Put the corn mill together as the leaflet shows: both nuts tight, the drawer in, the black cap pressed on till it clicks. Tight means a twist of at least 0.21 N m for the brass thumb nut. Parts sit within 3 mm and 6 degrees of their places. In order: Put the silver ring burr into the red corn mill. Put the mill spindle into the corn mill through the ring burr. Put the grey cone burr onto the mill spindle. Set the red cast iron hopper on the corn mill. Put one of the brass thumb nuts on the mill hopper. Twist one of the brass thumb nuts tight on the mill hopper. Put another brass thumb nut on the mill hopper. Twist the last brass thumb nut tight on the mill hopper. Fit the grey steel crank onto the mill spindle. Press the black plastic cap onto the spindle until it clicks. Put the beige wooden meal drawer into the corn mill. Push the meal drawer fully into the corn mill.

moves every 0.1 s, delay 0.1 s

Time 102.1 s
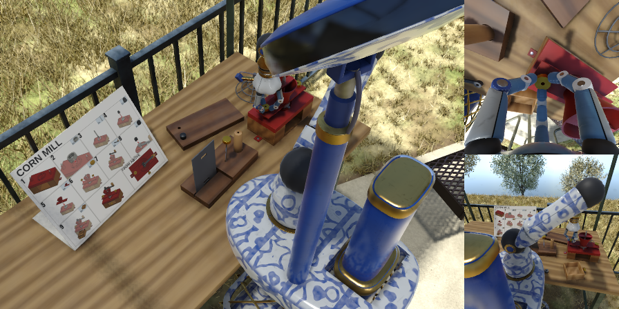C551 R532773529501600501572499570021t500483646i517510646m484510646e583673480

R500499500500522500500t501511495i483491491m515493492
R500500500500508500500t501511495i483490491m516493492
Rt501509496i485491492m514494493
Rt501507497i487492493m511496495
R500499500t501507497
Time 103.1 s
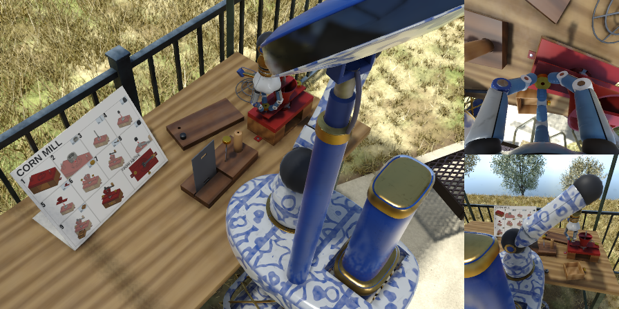C551 R532772529501600500578499563021t500483646i517510646m484510646e582671479

R500499500499473500500t501509496i484491492m514494494
R500499500500479500500t501511495i483490491m515493492
R500499500500486500500t501511494i482490490m516493491
R500499499500493500500t501509496i484491492m514494493
Rt501507497i488493494m510496495
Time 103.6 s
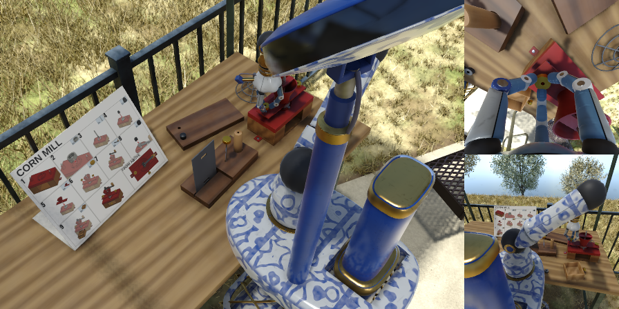C551 R532772529500600500548500588021t500483646i517510646m485509646e585674480

Rt501507497
Rt501507497i486493493
R500500500t501507497m511496495
R501502500
R502504499
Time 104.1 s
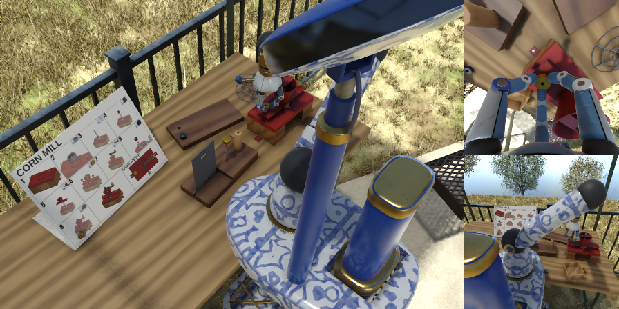C551 R532772529500600500548500588021t500483646i517510646m484509646e585674480

R502504499
R501504500
R500504500
R500504500
R500504500
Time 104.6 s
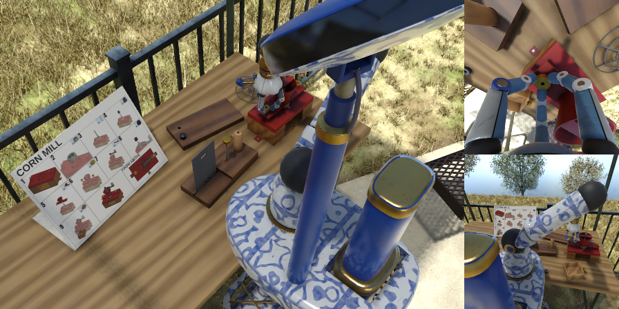C551 R533774529500600500548500588021t500482646i517510646m484509646e586676480

R500503500
R500499500t501509496i485491492m513495494
Rt501509496
Rt501509496
Rt501508496
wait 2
R500500500500516500500t501507497i487492493m511496495
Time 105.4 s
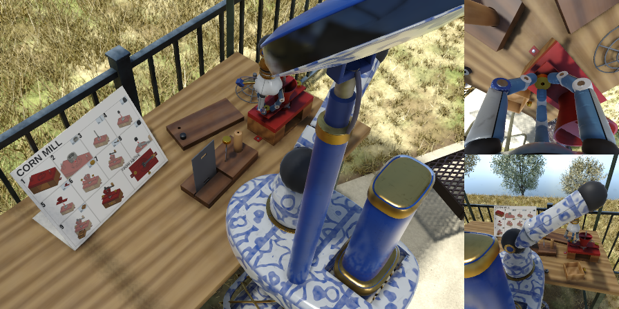C551 R533774529500600500548500588021t500482646i517510646m484509646e586675480

R500500500500532500500
R499499500500538500500t501508497i486492493m512496495
R499499500501536500500t501510496i484492492m513495494
R500500500501523500500t501511496i483491491m515493493
Rt501511495i482491490m516493492
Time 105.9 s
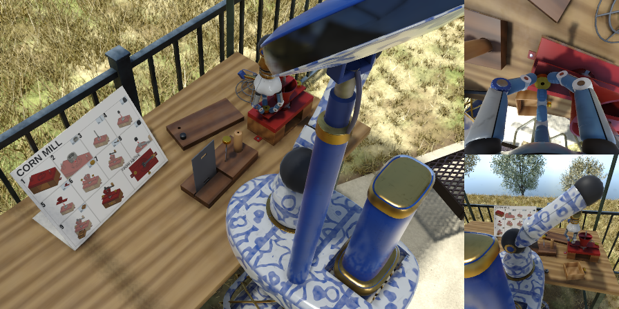C551 R532775529500600500584500554021t500482646i517510646m485510646e581671479

R500499500500501500500t501509496i485492492m513494494
Rt501507497i488494494m510496495
R500500500500499500500t501505498i490495496m508497497
R501501501500495500500t500502499i497498499m503499499
R501503502500491500500t500499500i501500500m500500499
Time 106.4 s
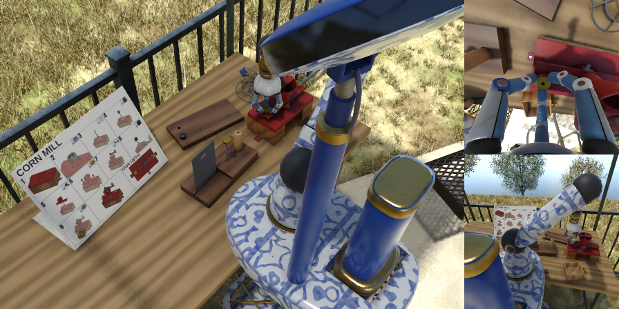C551 R532775529500600500587500548022t500482646i518510646m484510647e581671479

R499504504500489500500t500499500m499501500
R497503506500489500500t500499500i502501500m499502500
R495502507500489500500t500498500i502501500m499502500
R493501508500489500500t500494499i505503500m498503499
R491500508500488500500t500487499i510506500m493505498
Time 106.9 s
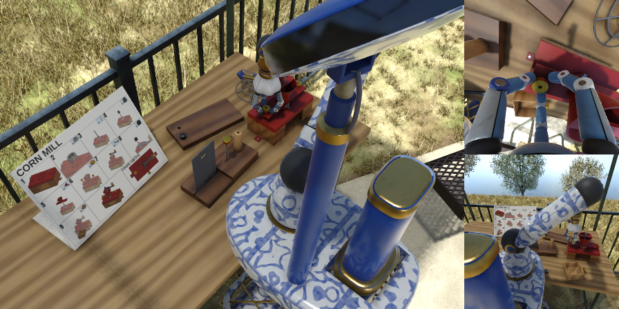C551 R531776531500600500576500565030t500479647i520511646m478513648e581674482

R490499508500489500500t500484500i514508501m488507498
R490500507500493500500t500483501i516510501m484510498
R490500507t500483500i517510500m481511497
R488500505t500483500i517510500m484509499
R487500504t500483500i517510500m487507501
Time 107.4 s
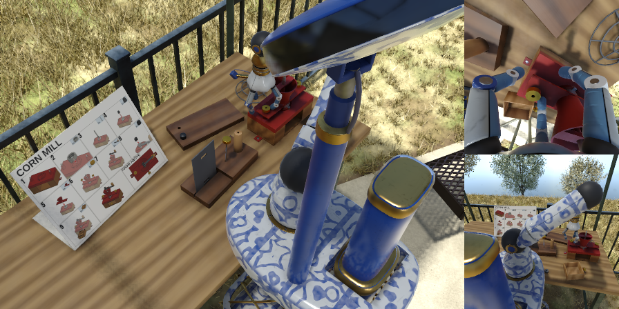C551 R527776535500600500568500574072t500457647i537522647m460524646e579677485

R486500501t500482500i517509500m488506502
R486500497t500487500m491505501
R490499492i505503499
R496499487t500497500
R496500485
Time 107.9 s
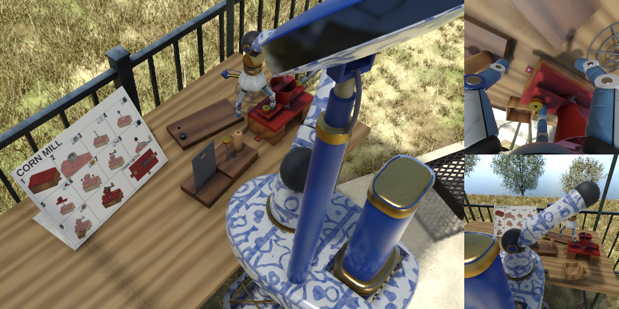C551 R520776534500600500567500574119t500434647i558533647m443538646e575676487

R493500487
R489499491m501493501
R486499495m503492502
R485500501m506492502
R487500506m508494502
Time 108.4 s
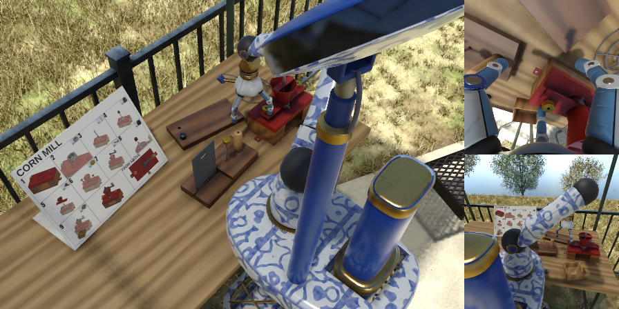C551 R516776529500600500568500574122t500433647i558533646m436534645e572675488

R492500511m509496502
R497500513m505500501
R502500514m504501500
R507500513m503506500
R512501510m501509500
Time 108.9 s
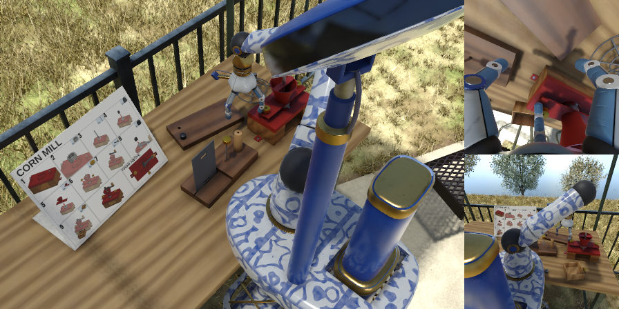C551 R513775535500600499568500573113t500433647i558533646m445524647e570678490

R515501506m497512499
R516501499m492512498
R515501493m487510498
R510500488m486508498
R505500486m488506498
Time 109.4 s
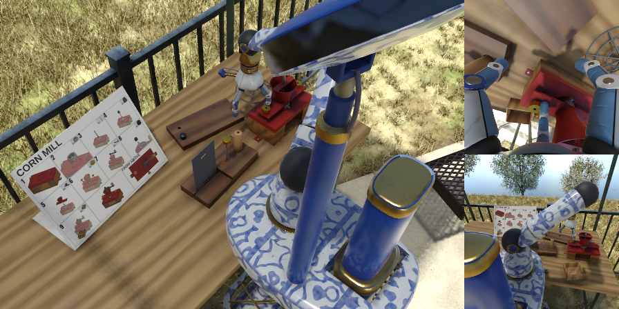C551 R519776535500600500567500574116t500433647i558533646m447538647e575677488

R499500486m490499498
R494500488m498495500
R490500492m503494501
R487500496m505495501
R486499501m506494502
